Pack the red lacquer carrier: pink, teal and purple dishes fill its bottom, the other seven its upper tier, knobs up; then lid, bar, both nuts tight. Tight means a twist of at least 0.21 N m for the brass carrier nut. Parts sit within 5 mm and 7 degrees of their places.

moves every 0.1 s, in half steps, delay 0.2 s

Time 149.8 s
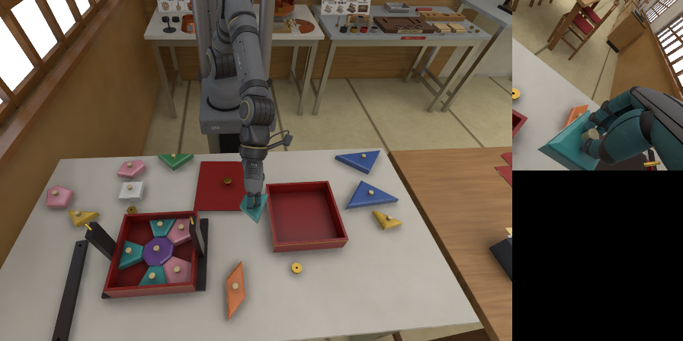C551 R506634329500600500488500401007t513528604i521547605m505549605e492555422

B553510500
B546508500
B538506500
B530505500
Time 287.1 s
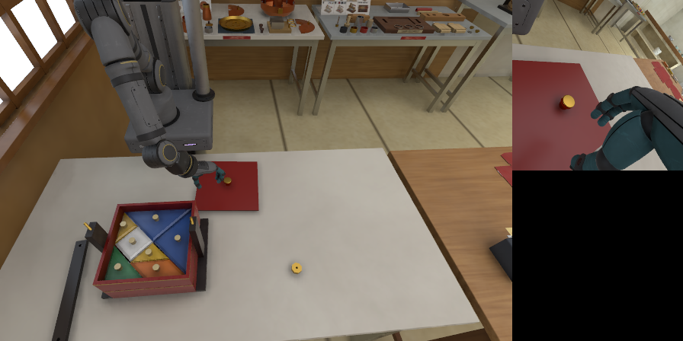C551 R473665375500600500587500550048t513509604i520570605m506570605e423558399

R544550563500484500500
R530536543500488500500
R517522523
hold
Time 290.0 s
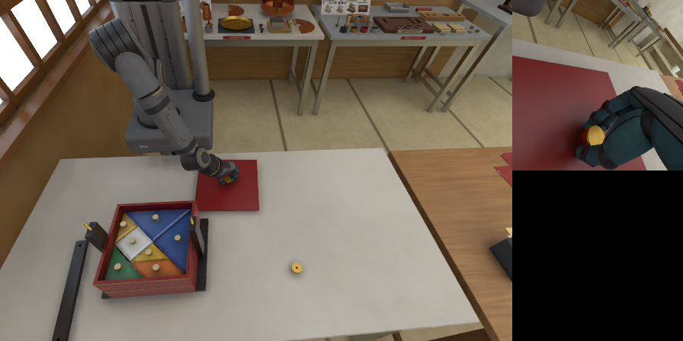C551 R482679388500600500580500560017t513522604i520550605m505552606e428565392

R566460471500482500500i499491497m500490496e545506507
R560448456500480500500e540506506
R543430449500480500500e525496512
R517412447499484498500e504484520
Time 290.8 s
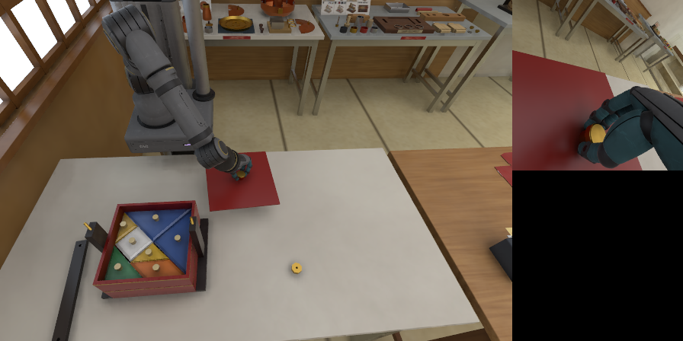C551 R494658377500600500569500572014t513524604i521550605m506551606e433561398

R445406457500502500500
R436412458
R429418459502504499500
R423424456502506499500
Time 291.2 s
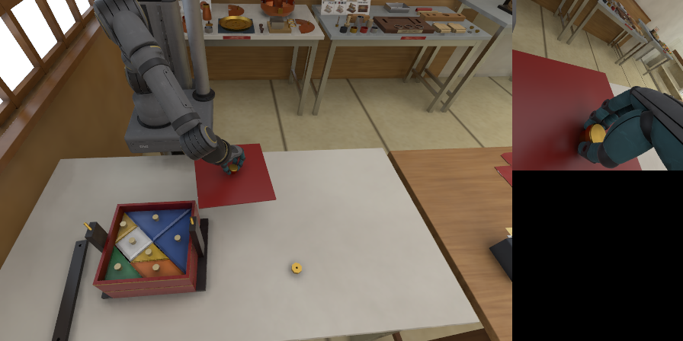C551 R487644371500600500569500573014t513524604i521550605m506552606e430557402

R419430453500508500500
R418436447500508500500
R417444441501506502500
R418452433501506502500
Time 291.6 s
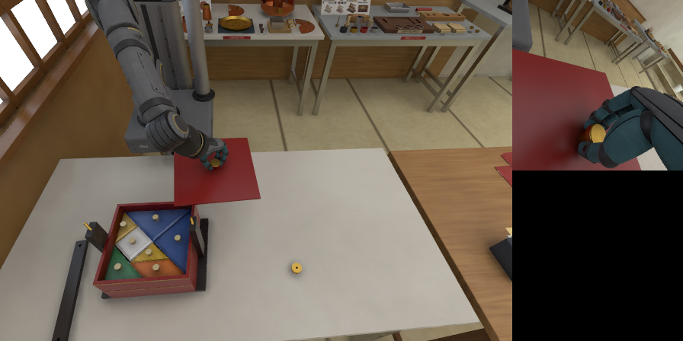C551 R474630362500600500571500570014t513524604i521549605m506552606e424553406

R418464426
R422474420500504500500
R424484416500504500500
R425494413500504500500
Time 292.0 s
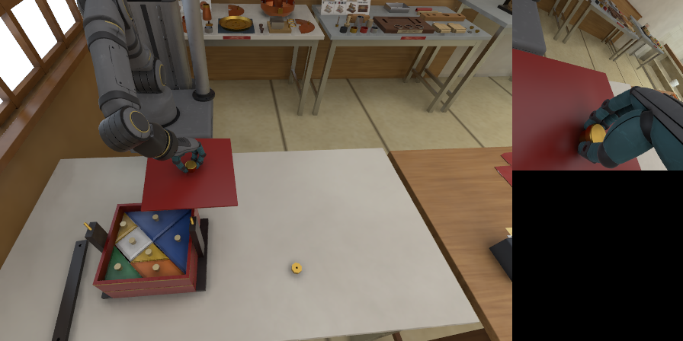C551 R461623351500600500574500568014t513524604i521549605m506552606e420555402

R427498412500504500500
R430500415500504500500
R436500421
R445502432498504501500
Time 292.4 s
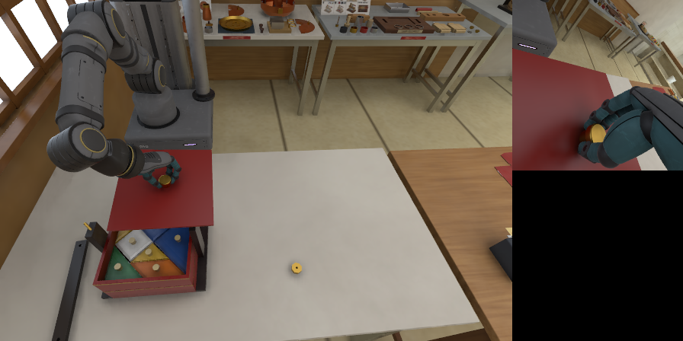C551 R450622339500600500575500566014t513524604i521549605m506552606e418561394

R452502442
R464500456
R474500469t501515496i498493498m499489495
R485498481
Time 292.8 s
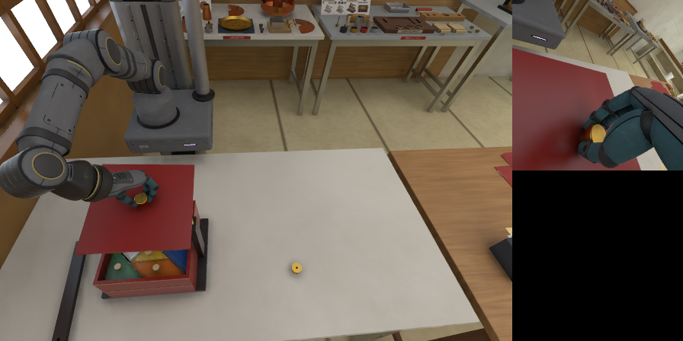C551 R440622326500600500576500565014t513524604i521549605m506552606e416573383

hold
hold
hold
hold
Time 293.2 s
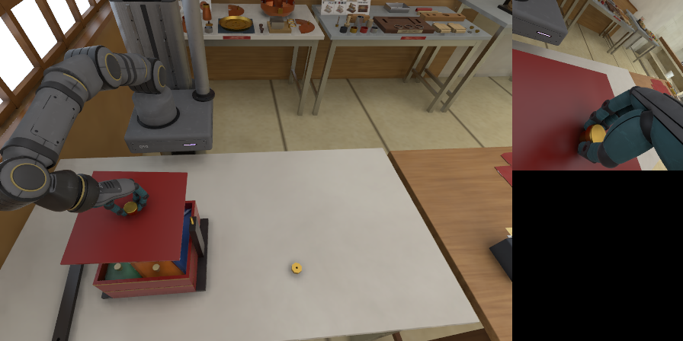C551 R437623322500600500576500565014t513524604i520549605m506551606e415576381

R499502503498500496500
R497510504497500495500
R497520504495500491500
R495528503494502489500
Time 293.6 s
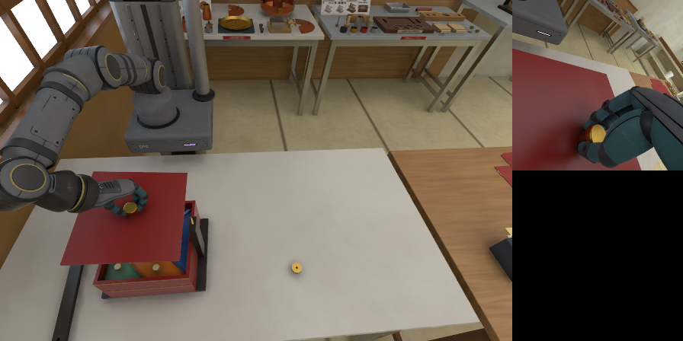C551 R437623323501600499576500565014t513524604i520549605m506551606e415576382

R496536502493502488500
R496540505493502488500
R497540504494500489500
R497536504
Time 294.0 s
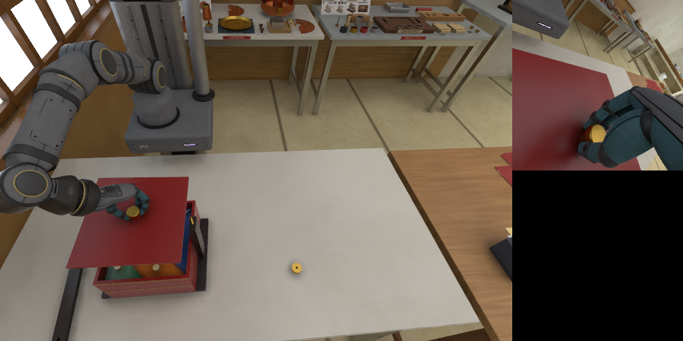C551 R437629323507600496577497564014t513524604i520549605m506551606e413574383

R498530501498500496500
R498520501
R498510501
hold
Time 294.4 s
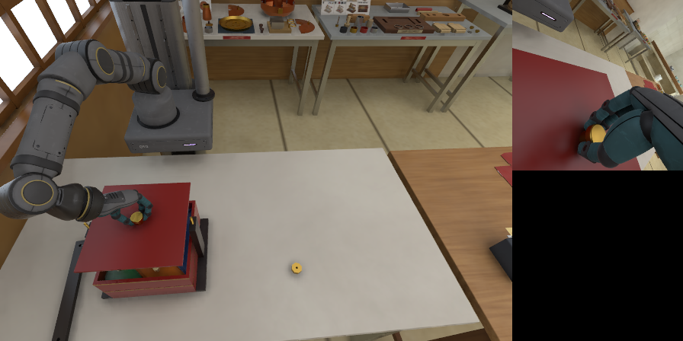C551 R437635323510599494577496564014t513524604i520549605m506551606e411574383

hold
R500498500
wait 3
R498508501
R498520501497500499500t500515496i499494498
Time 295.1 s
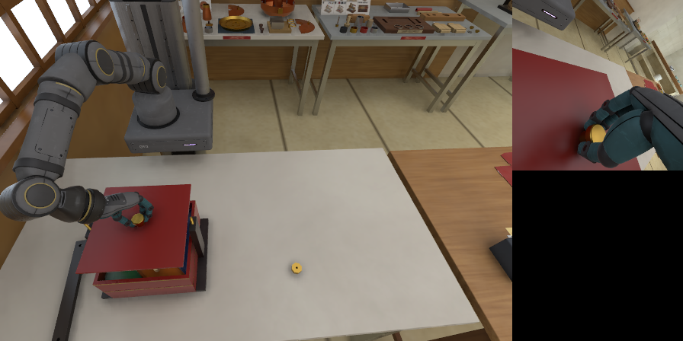C551 R437636323510599494577496564014t513524604i520549605m506551606e411574383

R498536501
R498546501
R499552503e506512490
R500550500
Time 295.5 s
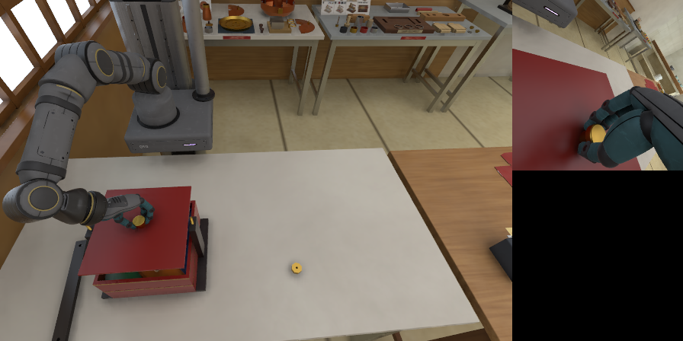C551 R437640323511599493577496564014t513524604i520549605m506551606e411575382

R500542500
R500532500
R498518501
hold
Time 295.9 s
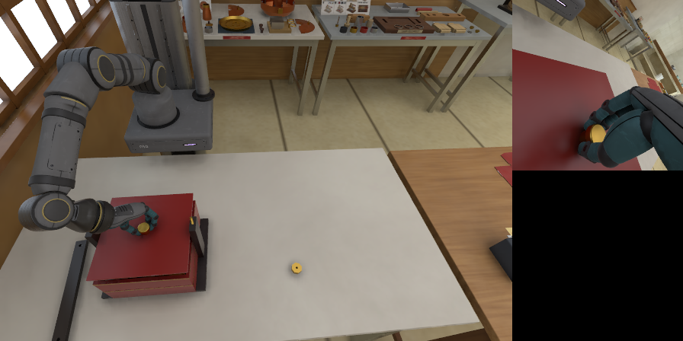C551 R437648323511599493577496564014t513524604i520549605m506551606e412578381

hold
hold
hold
R498500501500502500500
R498504501
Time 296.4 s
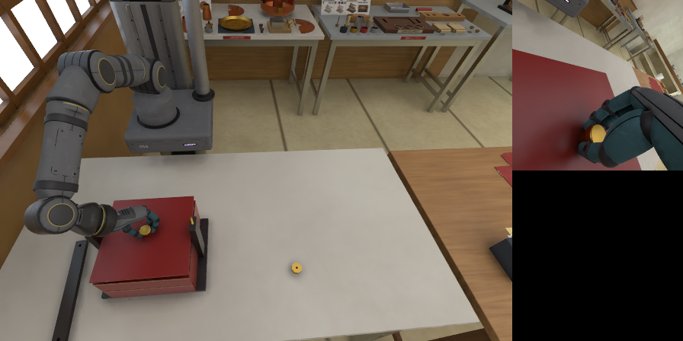C551 R437650323511599493577496564014t513524604i520549605m506551606e412578380

R498508501
R498510501
R498510501
R498510501
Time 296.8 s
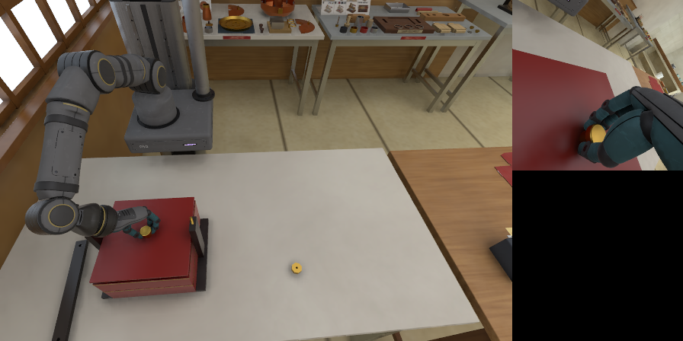C551 R437652323511599493577496564014t513524604i520549605m506551606e412578380

R500512500
R500510500
R500506500
hold
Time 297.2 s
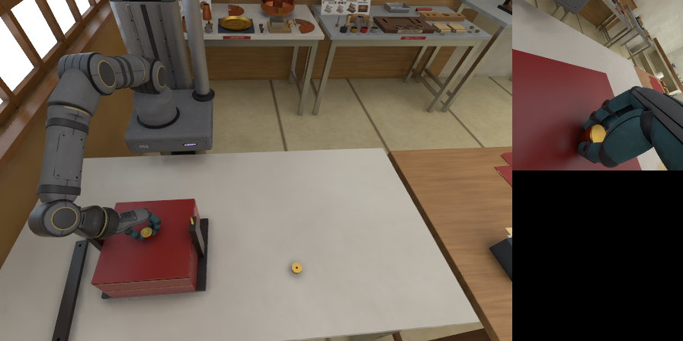C551 R437654323510599493577496563014t513524604i520549605m506551606e411579380

hold
R498502501500502500500t500508498i499497499m500494497
Rt501500500i500500501m500499500
Rt500499500i500501500m500501500
Rt500498500i500502500m500502500
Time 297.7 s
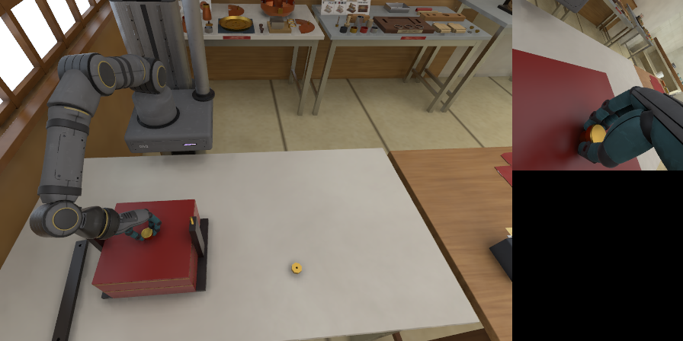C551 R437654323510599493577496563014t512524604i520549605m506552606e411579380

R498500501t500498500i500503500
R500496500500502500500t500497500i500504500m500502500
R500482500t501491500i501513500m500510499
R496464500t501484500i500518500m500514499
R479452500500506500500t500487500m500513499
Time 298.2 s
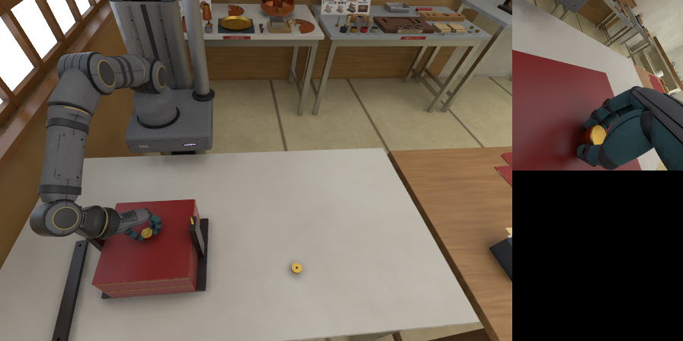C551 R437654323510599493578497562025t512519604i521555605m506557606e411578380

R459446500502510499500t500494500
R440450499502514499500t500500499
R434454500500516500500t500501500
R441464500500514500500t500501500
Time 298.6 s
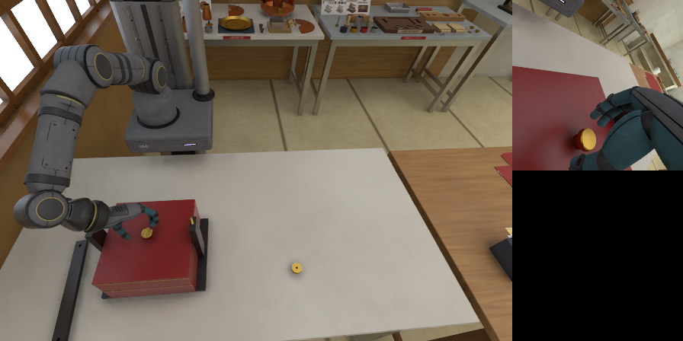C551 R432646323510599493581496559049t513508604i520569605m506569605e409575382

R455474502500510500500
R473486501
hold
hold
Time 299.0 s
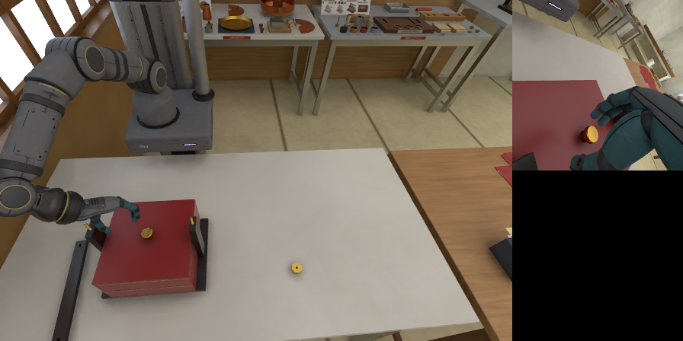C551 R424641323510599492585496553048t513509604i520570605m506570605e406573385

hold
hold
B505500500
B517500500
B532500500
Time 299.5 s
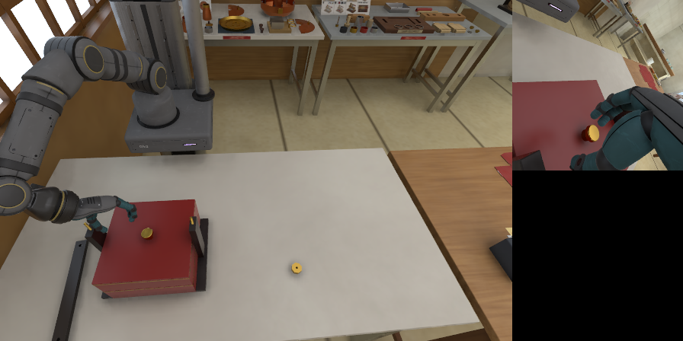C551 R423640323510599492585496553048t513509604i520570605m506570605e406573384

B544500500
R501502493 B547500501
B542500501
B529500500
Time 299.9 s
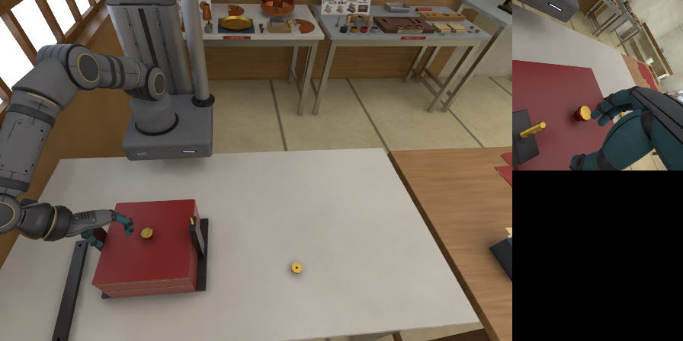C551 R424640311510599492585496553048t513509604i520570605m506570605e407573372

hold
hold
R495498507 B500500500
R477510499500504500500
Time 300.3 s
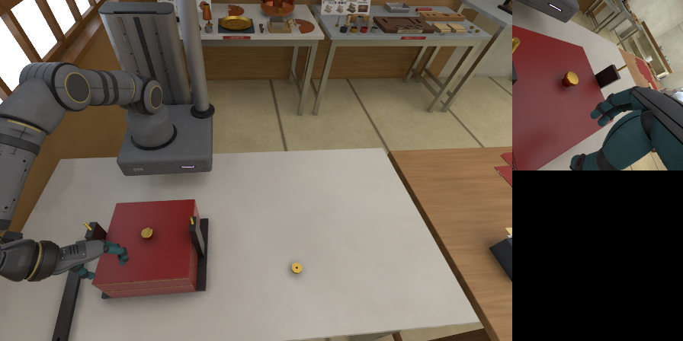C551 R426641297510599493585496553048t513509604i520570605m506570605e408573360

R451522495503508501500
R413534500504516503500
R385548502505522504500
R368568501507526508500
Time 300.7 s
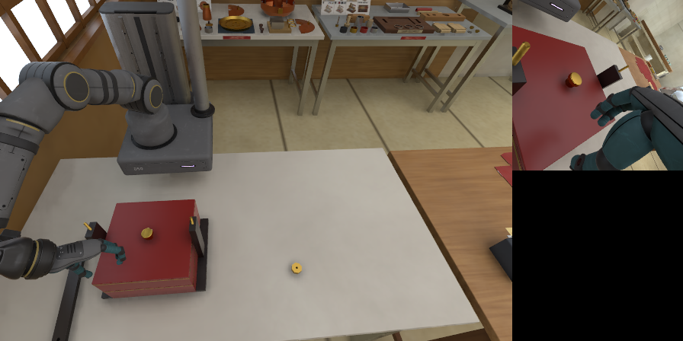C551 R423642298509599492586496552048t513509604i520570605m506570605e407573360

R368586500508528510500
R380606502509528509500
R397618504509528509500
R418620504508526507500
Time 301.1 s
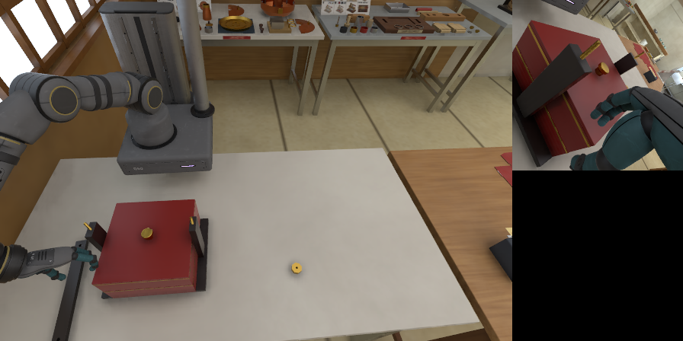C551 R400654298504600495593498538048t513509604i520570605m506570605e397583357

R434608504506522506500
R452586504502516504500
R467560502501512502500
R482534501
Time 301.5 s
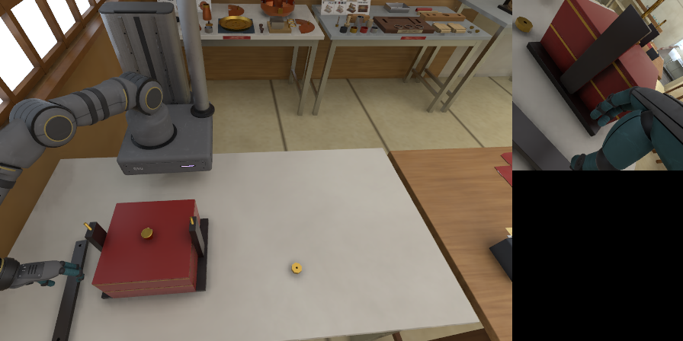C551 R387673299501600500597499524048t513509604i520570605m506570605e391597355

R491516500
hold
hold
hold
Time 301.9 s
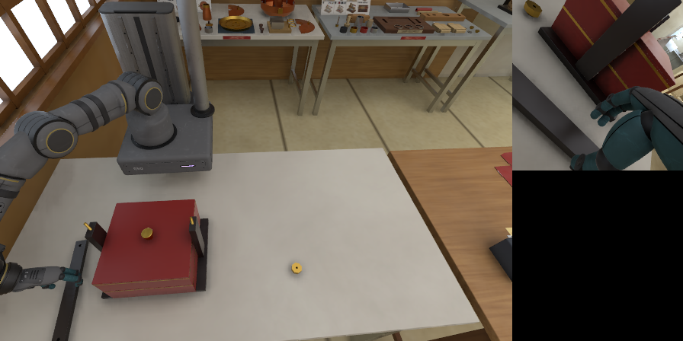C551 R383679299501600500598499520048t513509604i520570605m506570605e390601355

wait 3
R502500499
hold
hold
R502518499t500505500i500495500m500495500
R503534501
R503540501t500505500i500495500m500495500
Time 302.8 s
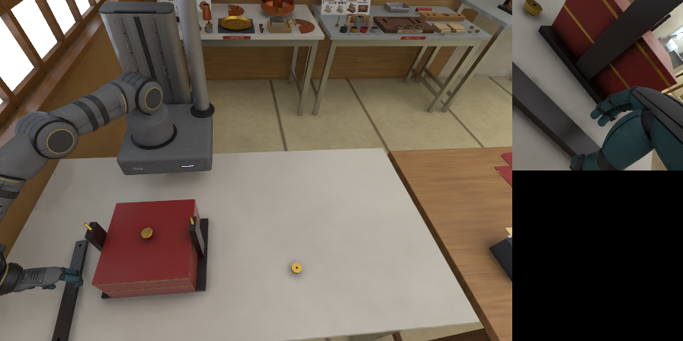C551 R384680299500600500598500520047t513510604i520569605m506569605e390601355

R503534501t500504500i500495500m500495500
R500520500t500504500i500495500m500495500
Rt500504500i500494500m500495500
Rt500504500i500494500m500495500
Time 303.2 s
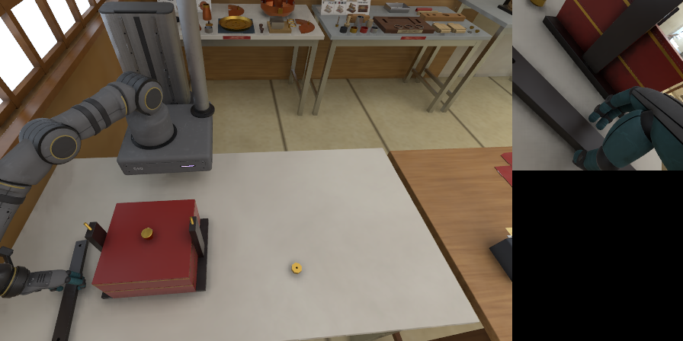C551 R384685299500600500598500520034t513515604i520562605m506562605e390606354

Rt500504500i500494500m500495500
Rt500501500i500499500m500495500
Rt500503499i499498499m500499499
Rt501510498i499495498m499497498
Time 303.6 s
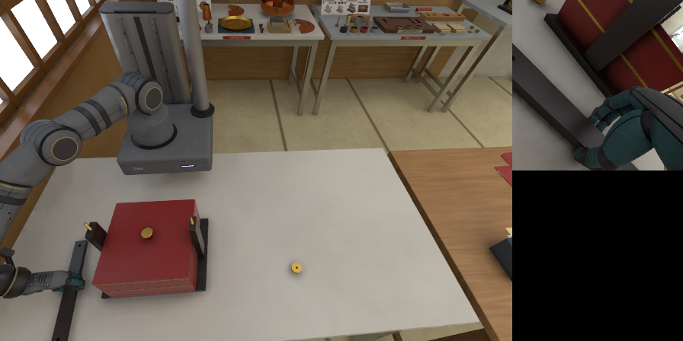C551 R384686299500600500598500520027t513517605i521557606m506557605e390606354

Rt501516496i499492498m499495498
R500494500t501517496i499492498m499494498
R500486500m500493498
R500466500i499491498
R499442498500502500500
R494410494500518500500
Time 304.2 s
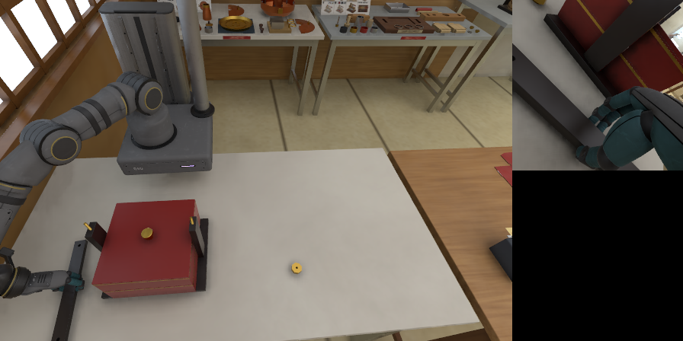C551 R384685299500600500598500520025t512519604i520557605m505557605e390604354

R491384487500538500500
R482362480500562500500e506390536
R479348475500580500500
R476344472500590500500
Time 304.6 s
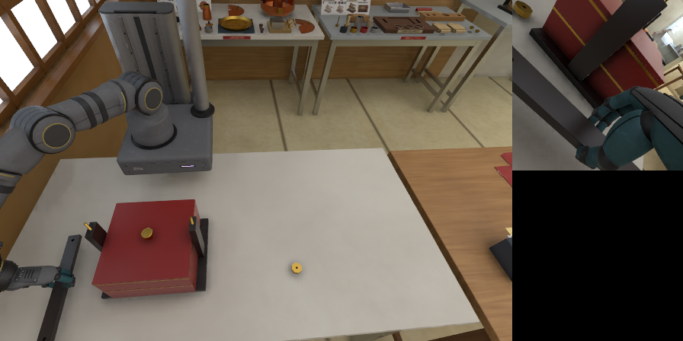C551 R383670298500600500600500508025t512519604i520556605m506557605e390591357

R478344473500596500500
R487352477501596497500
R499362482499594498500
R515386494499586498500
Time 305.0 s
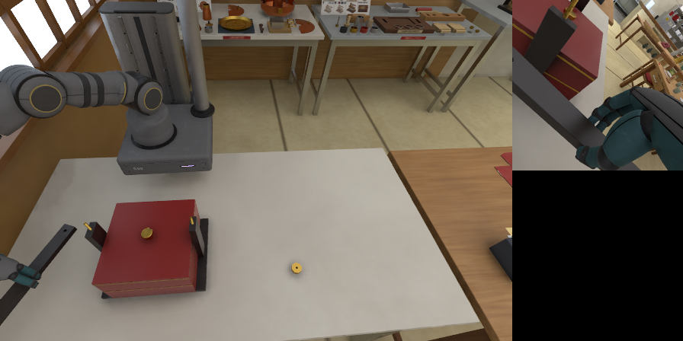C551 R379645293499600500591501458025t512519604i520556605m506557605e393572366

R523408505499576498500
R526436511500558500500
R521456509500542500500
R515476506500524500500
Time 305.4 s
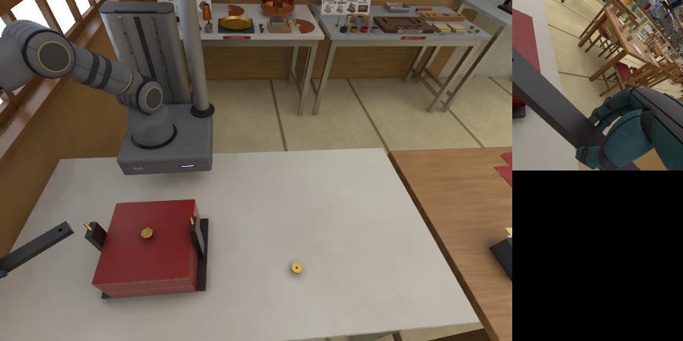C551 R381628292500600500565500424025t512519604i520556605m506557605e400561375

hold
hold
hold
hold
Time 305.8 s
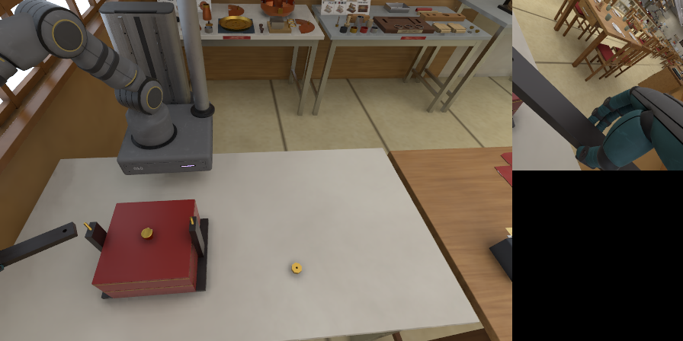C551 R384623293500600500549500413025t512519604i520556605m506557605e405555380

B499503500
B495511500
B490522500
B485534500
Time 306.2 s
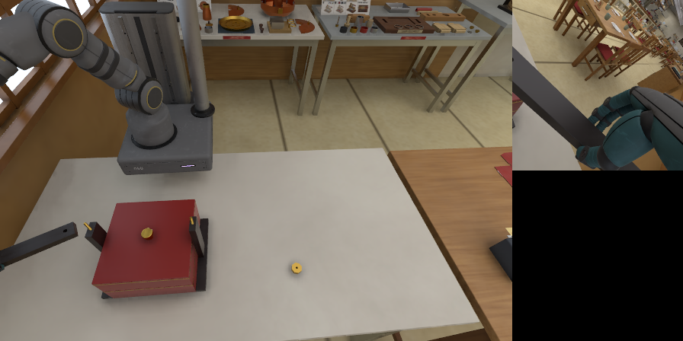C551 R385623294500600500549500413025t512519604i520556605m506557605e407555381

B481544500
B477551500
B475555500
B475558500
